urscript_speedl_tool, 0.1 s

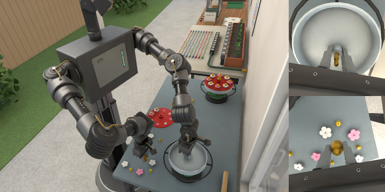R -90 929 637, 0 100 0, -58 0 -82, 29. L 131 879 601, 0 100 0, -57 0 -82, 23. Base. Camera 1805, -6 62 78, 100 10 0

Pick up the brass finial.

speedl(in_tool([0.000, 0.000, 0.000, 0.00, 0.00, 0.00]), a=5) # right
rq_move(254) # right
speedl(in_tool([0.000, 0.000, 0.000, 0.00, 0.00, 0.00]), a=5) # left
rq_move(162) # left
set_base([0.000, 0.000, 0.00])
